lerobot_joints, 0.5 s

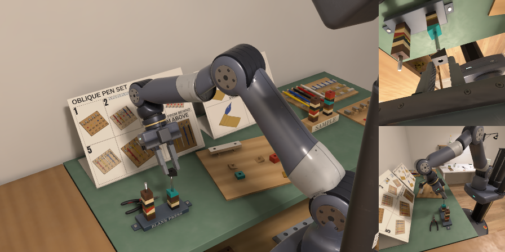R joints -12 52 58 10 101 19, 505 137 160, -53 6 -85, -13 -99 1, 25. Torso joints 531. Base. Camera -283 668 876, 68 -52 -52, -63 -78 -4
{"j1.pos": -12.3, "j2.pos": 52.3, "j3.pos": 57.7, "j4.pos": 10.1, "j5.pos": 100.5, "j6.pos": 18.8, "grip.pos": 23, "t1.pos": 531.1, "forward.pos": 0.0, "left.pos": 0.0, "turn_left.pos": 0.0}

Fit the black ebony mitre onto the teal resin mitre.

{"j1.pos": -12.3, "j2.pos": 56.9, "j3.pos": 59.9, "j4.pos": 9.9, "j5.pos": 93.8, "j6.pos": 17.7, "grip.pos": 0, "t1.pos": 531.2, "forward.pos": 0.1, "left.pos": 0.0, "turn_left.pos": 0.0}
